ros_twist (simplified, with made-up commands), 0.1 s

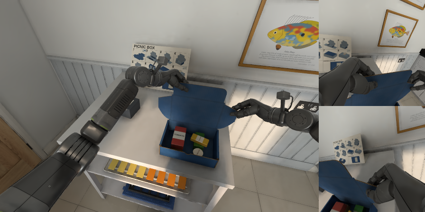R 578 -259 1052, 17 80 -58, 98 -20 0, 4, tips 15 35 124, 21 54 126, 4 54 126, -13 53 122, -28 53 109. L 619 -53 1134, -4 -77 -64, -97 18 -15, 0, tips 15 -39 125, 21 -55 126, 4 -53 126, -12 -52 122, -28 -54 109. Base. Head 6 41. Camera 77 6 1491, 75 7 -65, 10 -100 0

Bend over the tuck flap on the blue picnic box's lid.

right_twist: {linear: {x: 0.000, y: 0.000, z: 0.000}, angular: {x: 0.00, y: 0.00, z: 0.00}}
right_gripper: {position: 0.000}
right_thumb: {thumb_x: -0.005, thumb_y: 0.022, thumb_z: 0.000}
right_index: {index_x: 0.002, index_y: 0.024, index_z: -0.003}
right_middle: {middle_x: 0.000, middle_y: 0.000, middle_z: 0.000}
right_ring: {ring_x: 0.000, ring_y: 0.000, ring_z: 0.000}
right_little: {little_x: 0.000, little_y: 0.000, little_z: 0.000}
left_twist: {linear: {x: 0.000, y: 0.000, z: 0.000}, angular: {x: 0.00, y: 0.00, z: 0.00}}
left_gripper: {position: 0.000}
left_thumb: {thumb_x: 0.020, thumb_y: -0.101, thumb_z: -0.060}
left_index: {index_x: 0.001, index_y: 0.055, index_z: -0.020}
left_middle: {middle_x: 0.010, middle_y: 0.024, middle_z: -0.011}
left_ring: {ring_x: 0.000, ring_y: 0.000, ring_z: 0.000}
left_little: {little_x: 0.000, little_y: 0.000, little_z: 0.000}
cmd_vel: {linear: {x: 0.000, y: 0.000}, angular: {z: 0.00}}
head: {pan: 0.00, tilt: 0.00}
